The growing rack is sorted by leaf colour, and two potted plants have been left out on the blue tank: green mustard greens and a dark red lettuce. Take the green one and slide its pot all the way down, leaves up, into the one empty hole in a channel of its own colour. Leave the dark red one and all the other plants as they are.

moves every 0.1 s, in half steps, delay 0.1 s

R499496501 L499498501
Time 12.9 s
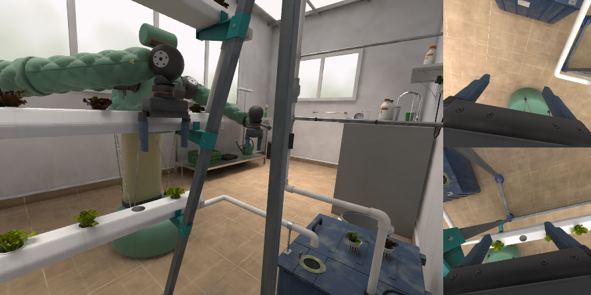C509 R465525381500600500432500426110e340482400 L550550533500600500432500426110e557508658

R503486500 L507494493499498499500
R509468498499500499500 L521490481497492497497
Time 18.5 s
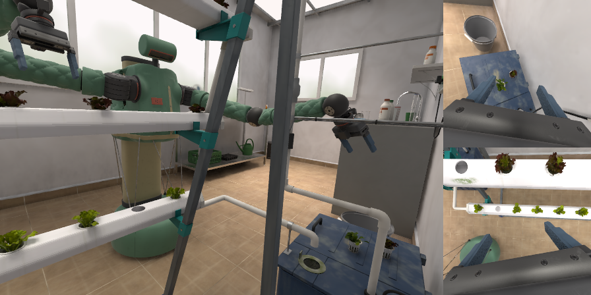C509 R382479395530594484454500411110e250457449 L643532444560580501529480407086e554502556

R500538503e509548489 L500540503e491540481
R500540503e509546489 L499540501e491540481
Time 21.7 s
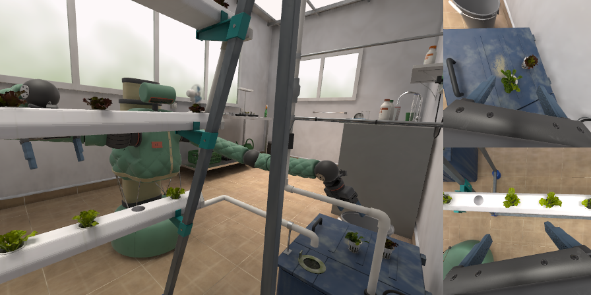C509 R382545395530594484454500411110e250523448 L643598444560580501529480407086e554567556

R499536501e506542492 L500534503e494538487
R500534500e506540492 L499534501e494536487
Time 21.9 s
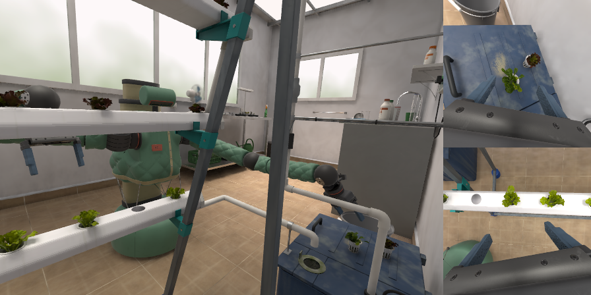C509 R382549395530594484454500411110e250527448 L644602444560580501529480407086e554571556

R500536503e506540492 L499536501e494538487
R500534503e506540492 L500534503e494538487
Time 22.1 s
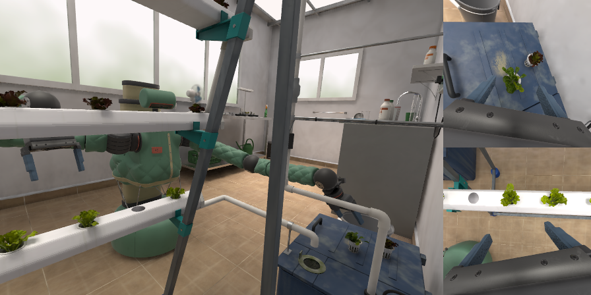C509 R381553395530594484454500411110e250531448 L643606444560580501529480407086e554575556

R500528503e506540492 L500530503e495536488
R499522501e509544489 L500522503e495532488
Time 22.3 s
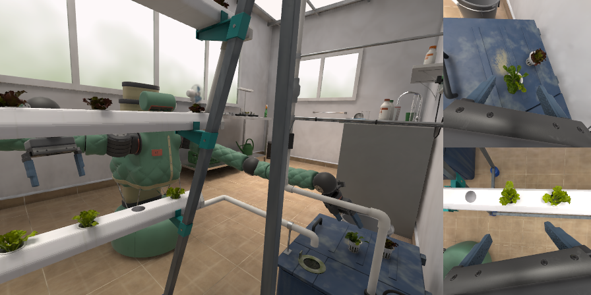C509 R382556395530594484454500411110e250533448 L643609444560580501529480407086e553577555

R500516503e509536489 L500516503e495524488
R501508501e508520490 L499508501e494514487
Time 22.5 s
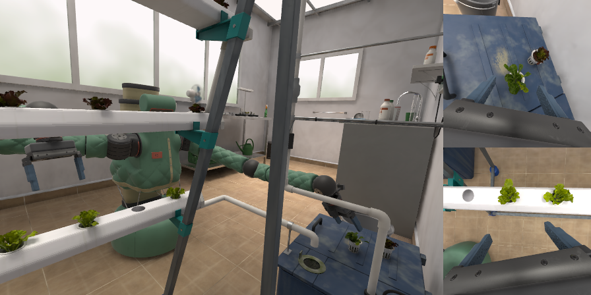C509 R381559395530594484454500411110e251537448 L644612444560580501529480407086e554581556

R500502503e505506493 Le494506487
hold
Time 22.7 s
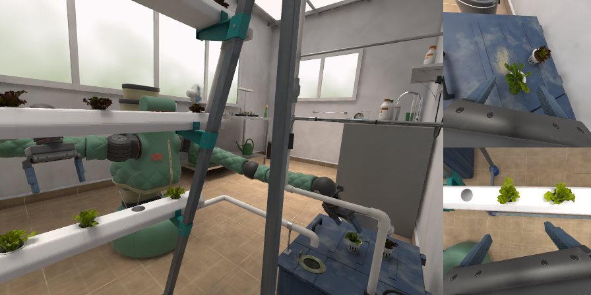C509 R382560395530594484454500411110e251540447 L643613444560580501529480407086e554582556

L499500501
R500498500
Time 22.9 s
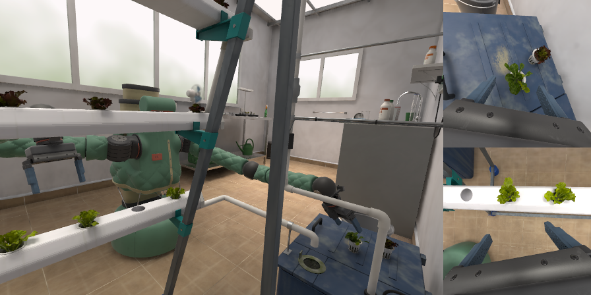C509 R381561395530594484454500411110e251540448 L643613444560580501529480407086e554583555

hold
L501498501
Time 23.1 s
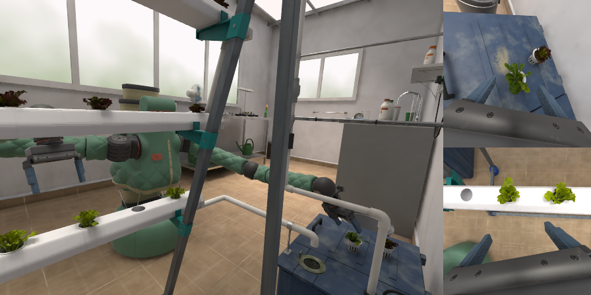C509 R382561395530594484454500411110e251540448 L643613444560580501529480407086e554583556

L504510499
L509524498
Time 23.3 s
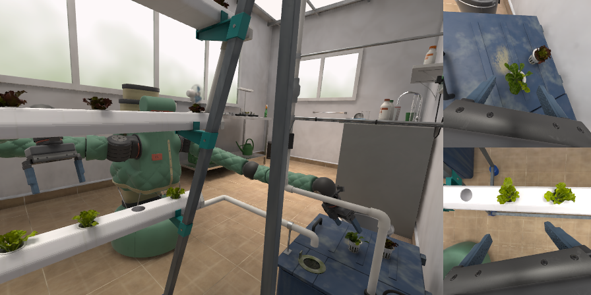C509 R382561395530594484454500411110e251540448 L644613444560580501529479407086e553583555

L513536499500498500500
L518540499
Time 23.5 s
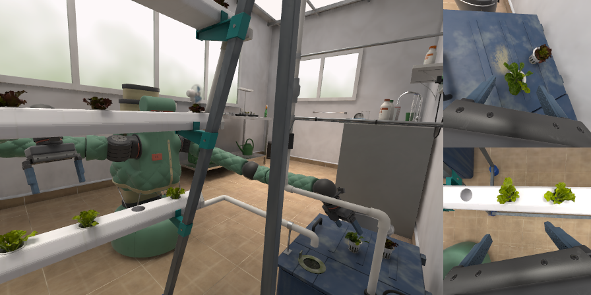C509 R381561395530594484454500411110e251540448 L644616444560580501529480406086e553583554

R500496503 L521542500
L524538500499500499497
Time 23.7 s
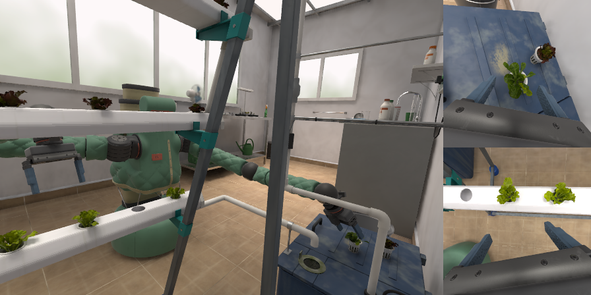C509 R382561395530594484454500411110e251540448 L646620444560580502530480407086e551584552

L524530503
L520522504
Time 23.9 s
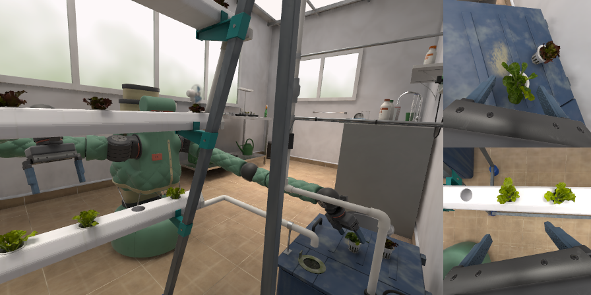C509 R382561395530594484454500411110e251540448 L649625443560580502530479407086e550584550

L510510502500500500497
hold
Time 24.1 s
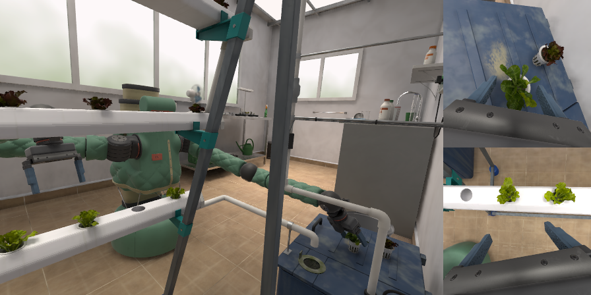C509 R382561395530594484454500411110e251540448 L651628443560580502530479407083e549584548

L500498503500500500497
hold
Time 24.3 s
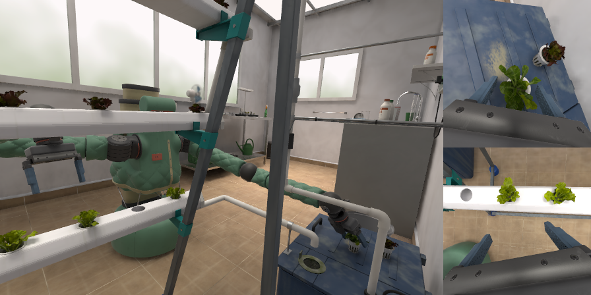C509 R381561395530594484454500411110e251540448 L652628443560580502530479407080e548584547

L499498501500500500497
L499496501
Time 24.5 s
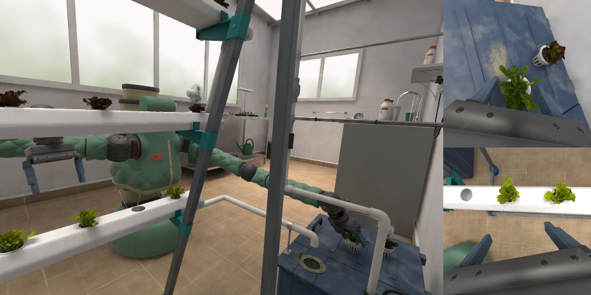C509 R381561395530594484454500411110e251540448 L652628443560580502530480407077e548584547

L499496501500500500497
hold
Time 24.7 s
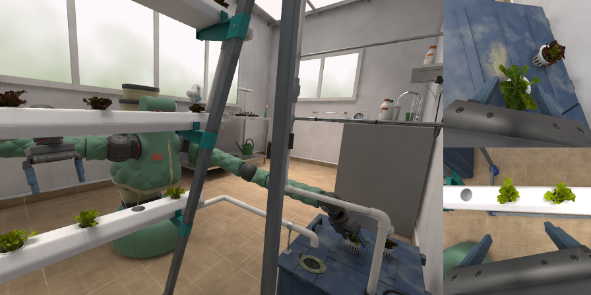C509 R381561395530594484454500411110e251540448 L652628443560580502530480407071e548584547

L497496503499500501497
hold
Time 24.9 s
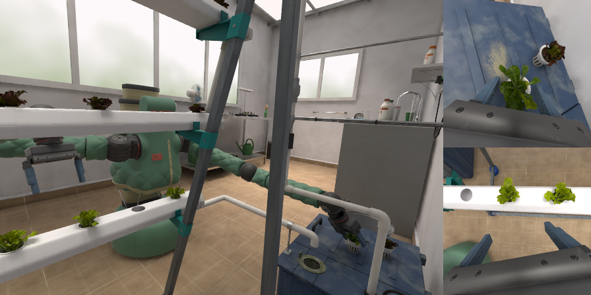C509 R382561395530594484454500411110e251540448 L652628443560580502530480407068e548584547

L500498503500500500497
hold
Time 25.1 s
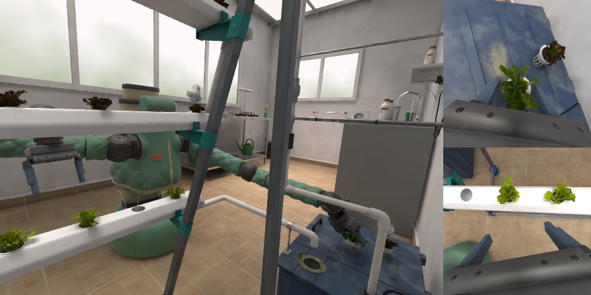C509 R382561395530594484454500411110e251540448 L651628443560580502530479407065e548584547

L499496501499500499497
hold
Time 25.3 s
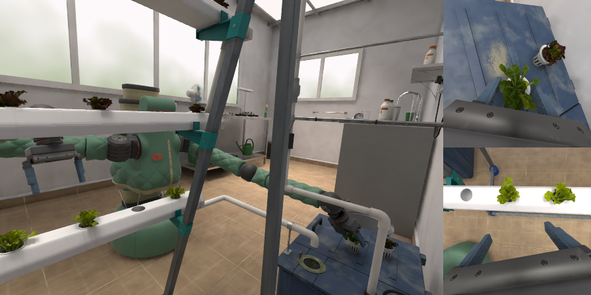C509 R382561395530594484454500411110e251540448 L652629443560580502530480407065e548584547

L500498503500500500497
hold
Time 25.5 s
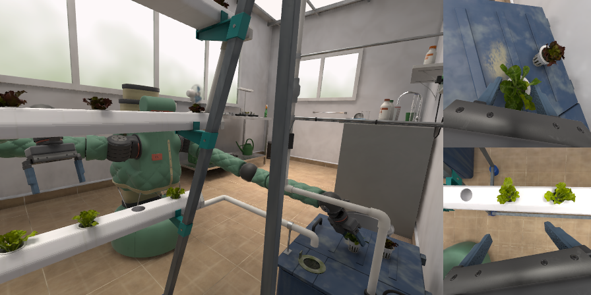C509 R382561395530594484454500411110e251540448 L652628443560580502530479407062e549584548

hold
L499498501500500500496
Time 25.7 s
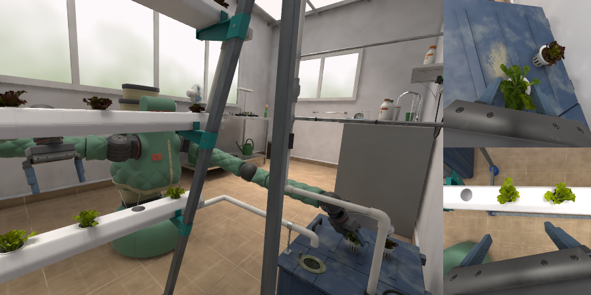C509 R381561395530594484454500411110e251540448 L652628443560580502530479407061e548584547

L499498501500500500509
L500490503
L498472504
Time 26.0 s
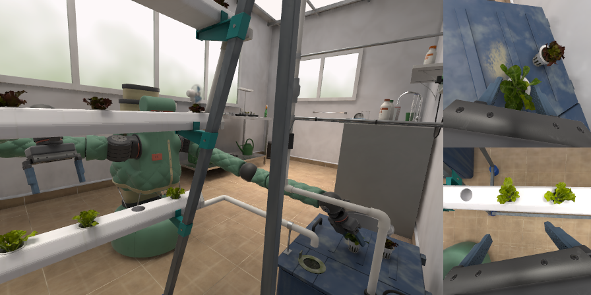C509 R382561395530594484454500411110e251540448 L652628443560580502530480407061e548584547

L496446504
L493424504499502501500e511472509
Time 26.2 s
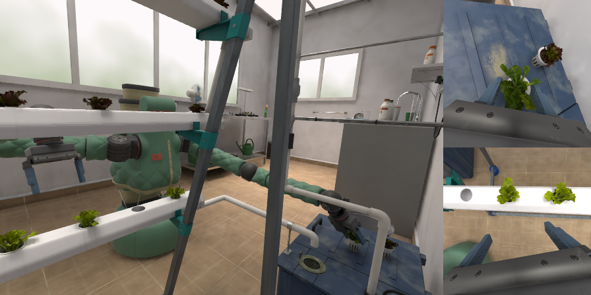C509 R382561395530594484454500411110e251540448 L651625444560580502530480407061e549583548

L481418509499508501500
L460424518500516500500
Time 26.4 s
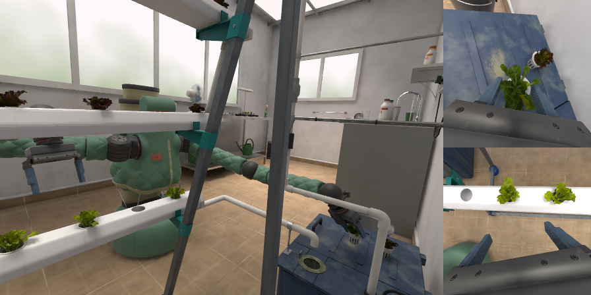C509 R381561395530594484454500411110e251540447 L650615444560580500528479406060e553580552

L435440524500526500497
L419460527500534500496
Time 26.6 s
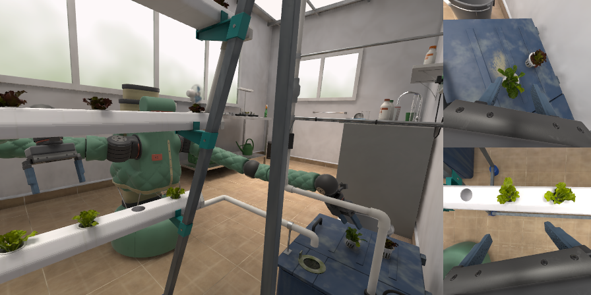C509 R381561395530594484454500411110e251540447 L643608446560580495519479404059e557583562

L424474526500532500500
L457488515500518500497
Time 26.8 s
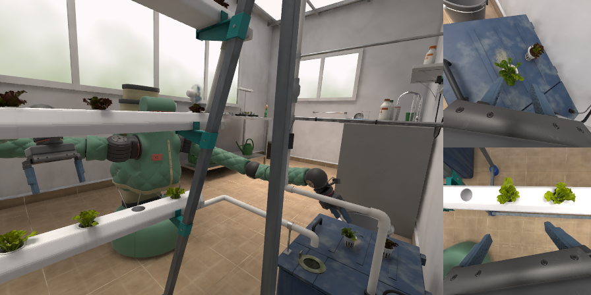C509 R381561395530594484454500411110e251540447 L637605449560579489509479403056e559585568

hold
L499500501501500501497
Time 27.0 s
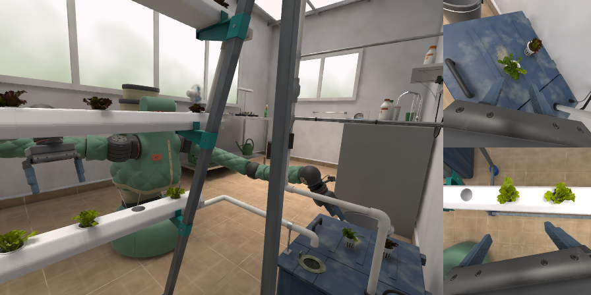C509 R381561395530594484454500411110e251540448 L633604449559579486505479402053e561588573

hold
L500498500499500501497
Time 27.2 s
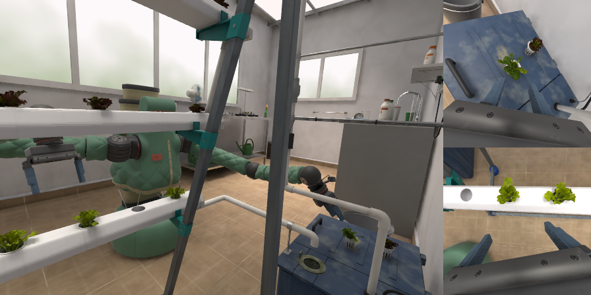C509 R382561395530594484454500411110e251540447 L633605450559580486505480402050e561588573

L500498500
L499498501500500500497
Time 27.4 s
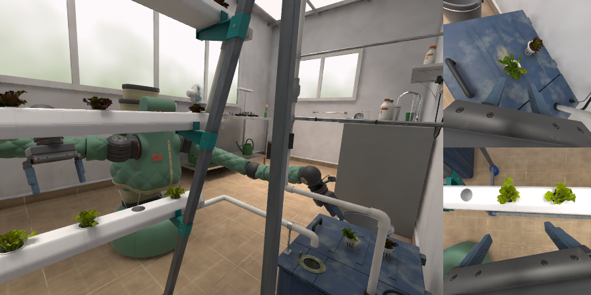C509 R382561395530594484454500411110e251540447 L634605450559580486505479402047e561588573

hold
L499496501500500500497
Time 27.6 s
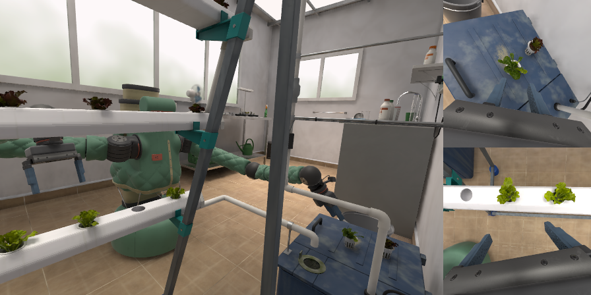C509 R382561395530594484454500411110e251540447 L633605450559580486505479402044e561588573

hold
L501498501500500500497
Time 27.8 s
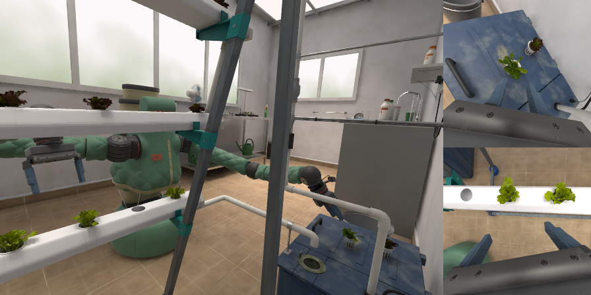C509 R381561395530594484454500411110e251540447 L633605450559580486505479402041e561588573

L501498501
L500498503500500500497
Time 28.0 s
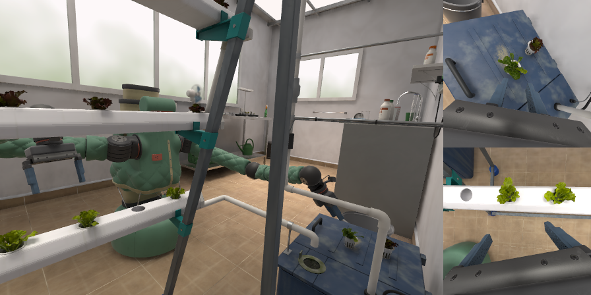C509 R381561395530594484454500411110e251540447 L634605450559580486505479402038e561588573

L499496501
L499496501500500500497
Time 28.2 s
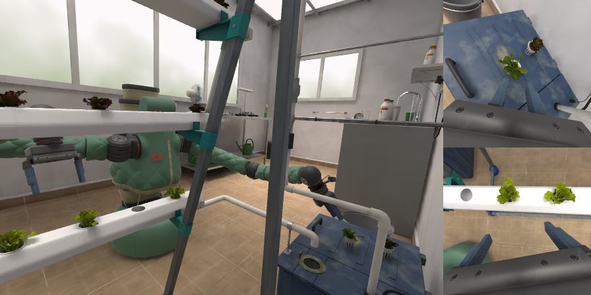C509 R382561395530594484454500411110e251540447 L633605450559580486505480402035e561588573

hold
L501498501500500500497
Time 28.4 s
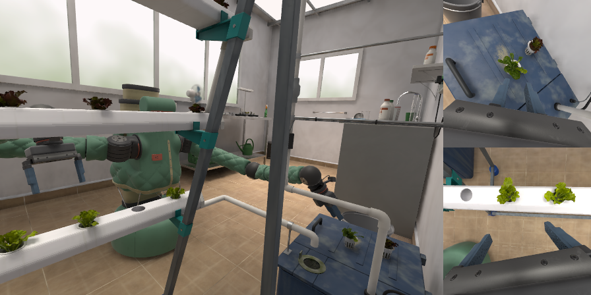C509 R382561395530594484454500411110e251540447 L633605450559580486505480402032e561588573

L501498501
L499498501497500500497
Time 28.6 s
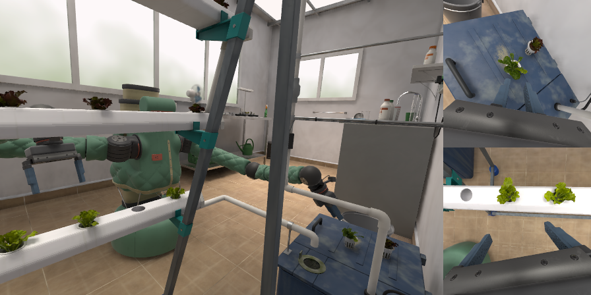C509 R382561395530594484454500411110e251540447 L634605450559580486505480402029e561588573

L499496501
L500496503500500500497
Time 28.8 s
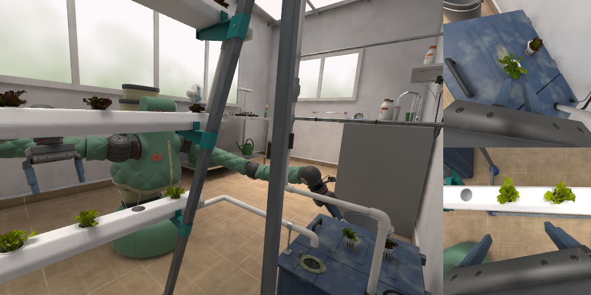C509 R382561395530594484454500411110e251540447 L633605450559580486505479402026e561588573

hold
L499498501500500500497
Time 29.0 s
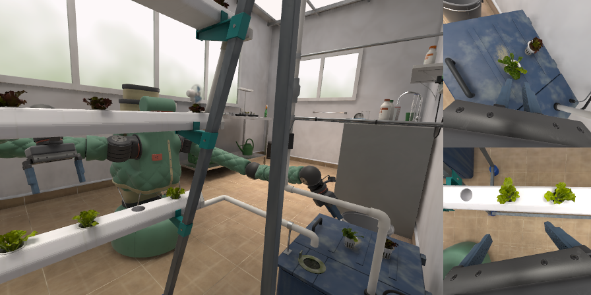C509 R382561395530594484454500411110e251540447 L633605450559580486505479402023e561588573

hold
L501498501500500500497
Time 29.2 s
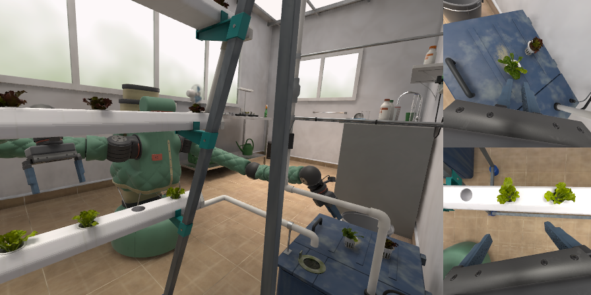C509 R381561395530594484454500411110e251540447 L633605450559580486505479402020e561588573

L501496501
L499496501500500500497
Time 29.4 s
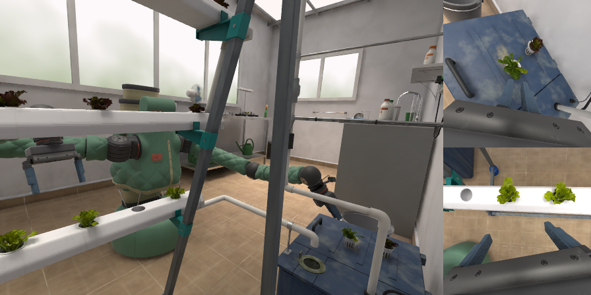C509 R382561395530594484454500411110e251540447 L634605450559580486505479402017e561588573

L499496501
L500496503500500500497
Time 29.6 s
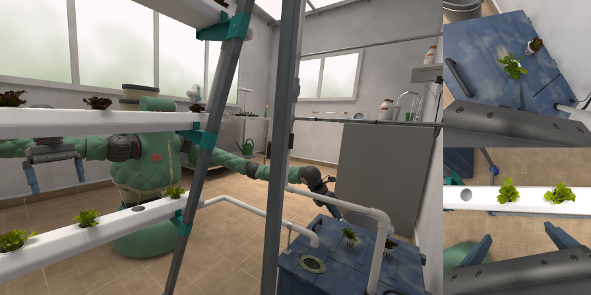C509 R382561395530594484454500411110e251540447 L633605450559580486505479402014e561588573

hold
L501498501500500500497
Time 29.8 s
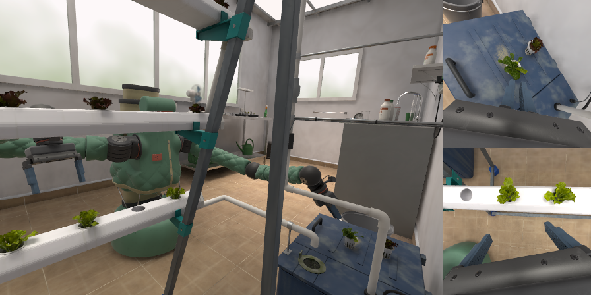C509 R382561395530594484454500411110e251540447 L633605450559580486505479402011e561588573

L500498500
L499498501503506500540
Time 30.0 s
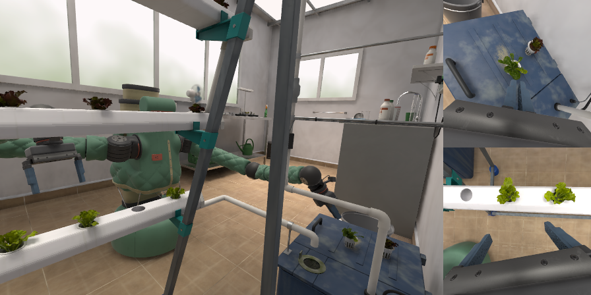C509 R382561395530594484454500411110e251540447 L634605450559580486505480402006e561588573

L499496501516522496540
L500496503530542491540
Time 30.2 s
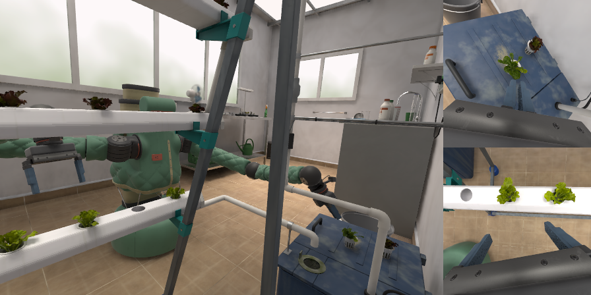C509 R382561395530594484454500411110e251540447 L633605450559580486498484401029e561587573

L500496503546564488537
L501498504557576486500e511464506
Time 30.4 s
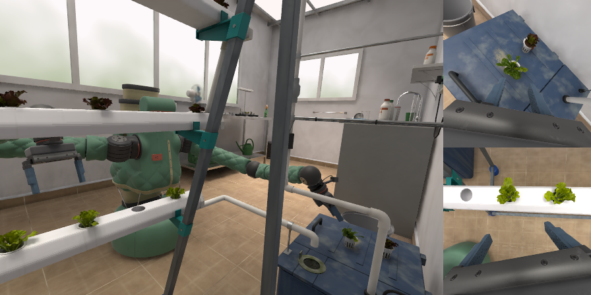C509 R382561395530594484454500411110e251540447 L633605450559580486483495402058e561586574

L500496500564584485500
L500496500566586486500
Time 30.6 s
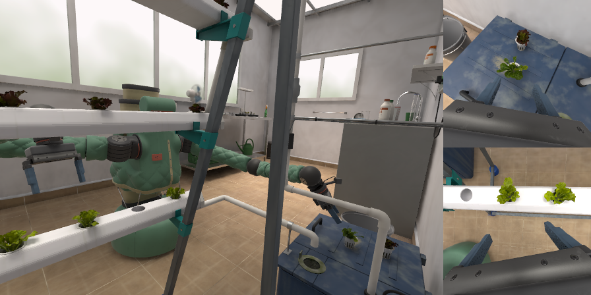C509 R382561395530594484454500411110e251540447 L633605450559579486455518412066e563583576

L500498503566588486500
L500498503566590486500e508460503
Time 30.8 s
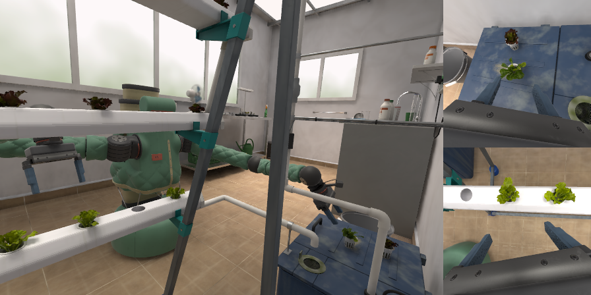C509 R381561395530594484454500411110e251540448 L633605449559580487433539438066e564578576

L500496503566590486500
L500494500564588485500
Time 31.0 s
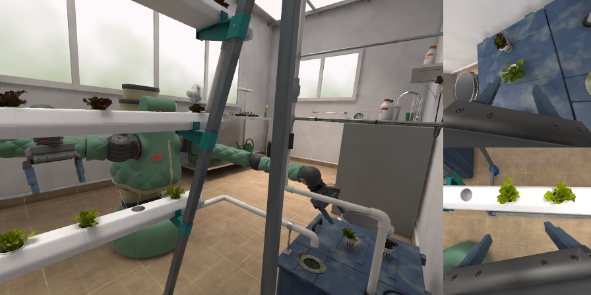C509 R382561395530594484454500411110e251540447 L633605450559580486419557483066e566572578

L500498503566590483500
L500498503564588485500
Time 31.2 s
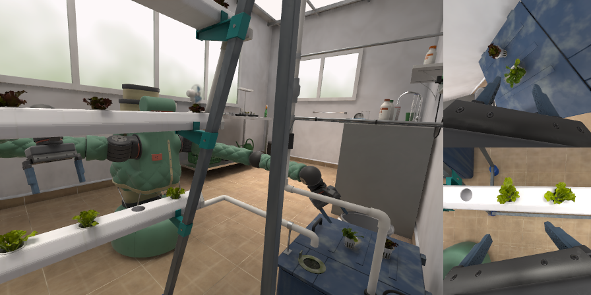C509 R381561395530594484454500411110e251540447 L633605449559580486422560514066e566570578

L500496503567590485500e502464496
L499494501564586485500
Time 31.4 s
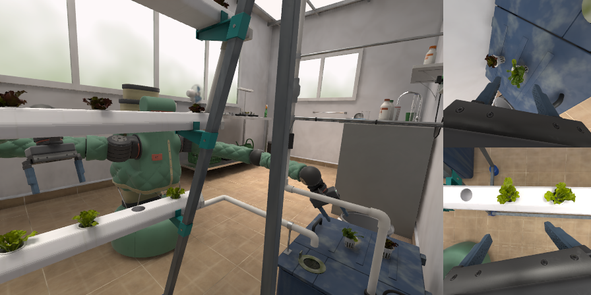C509 R382561395530594484454500411110e251540447 L633605450559580486436556552066e567567579

L501494501563584486500
L499498501559580487500
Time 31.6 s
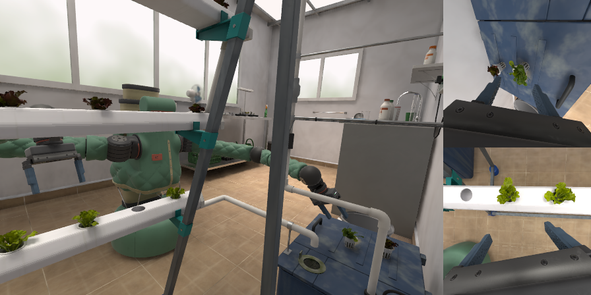C509 R381561395530594484454500411110e251540447 L633605450559580486460544581066e567562579

L499498501552570488500
L500500503539552489500e497482494
